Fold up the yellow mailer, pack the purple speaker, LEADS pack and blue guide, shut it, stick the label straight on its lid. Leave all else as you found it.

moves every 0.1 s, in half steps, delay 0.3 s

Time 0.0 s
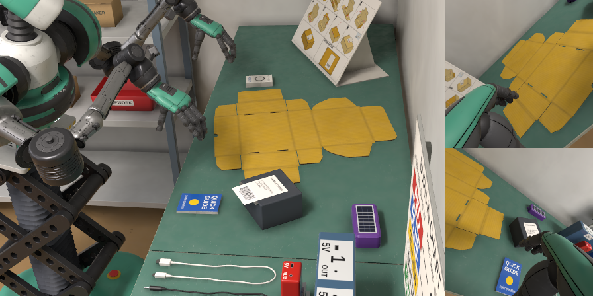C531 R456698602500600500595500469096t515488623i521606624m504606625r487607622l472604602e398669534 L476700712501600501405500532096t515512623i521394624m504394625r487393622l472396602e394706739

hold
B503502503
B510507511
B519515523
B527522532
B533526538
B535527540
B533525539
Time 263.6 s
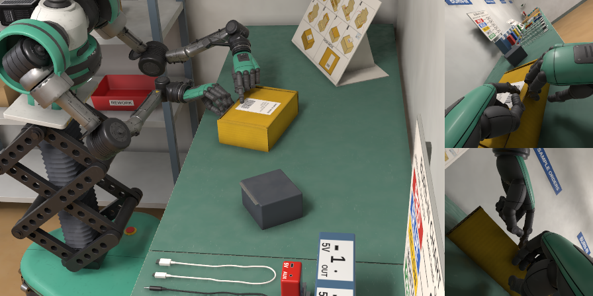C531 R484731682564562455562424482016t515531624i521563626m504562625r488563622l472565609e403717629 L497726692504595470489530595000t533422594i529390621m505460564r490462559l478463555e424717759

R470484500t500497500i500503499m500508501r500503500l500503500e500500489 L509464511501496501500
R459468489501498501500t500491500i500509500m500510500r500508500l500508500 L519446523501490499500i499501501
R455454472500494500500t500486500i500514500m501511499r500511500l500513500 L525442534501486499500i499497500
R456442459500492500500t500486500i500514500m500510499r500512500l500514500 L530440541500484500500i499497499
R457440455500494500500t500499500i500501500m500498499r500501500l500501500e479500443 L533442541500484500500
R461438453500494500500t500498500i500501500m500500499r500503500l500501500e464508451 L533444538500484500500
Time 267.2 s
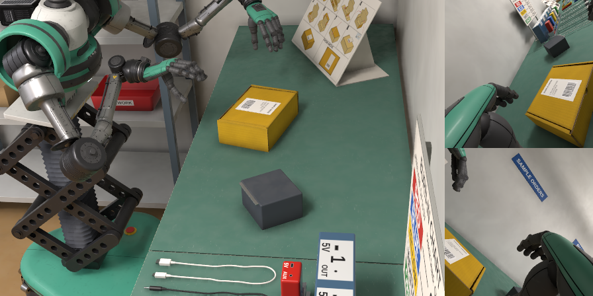C531 R462697658569563464564424491080t515500624i522594626m504594625r487595622l472595607e392713599 L516695712512596473461529588096t515512623i521394624m504394625r488394622l473401605e437703765

hold
hold
hold
hold
hold
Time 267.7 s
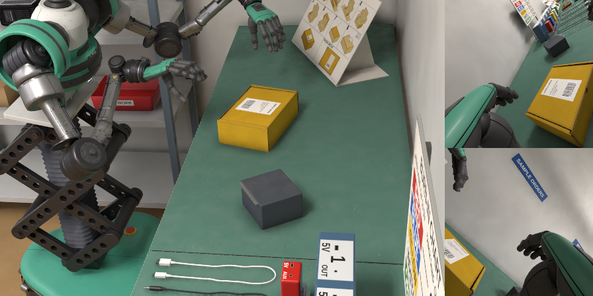C531 R462697658569563464564424491080t515500624i522594626m504594625r487595622l472595607e392713599 L516695712512596473461529587096t515512623i521394624m504394625r488393621l472396602e437703765

hold
hold
hold
hold
hold
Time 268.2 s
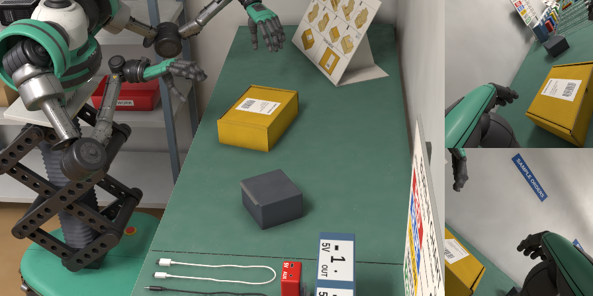C531 R462697658569563464564424491080t515500624i522594626m504594625r487595622l472595607e392713599 L516695712512596473461529588096t515513623i521394624m504394625r488393621l472396602e437703765

done
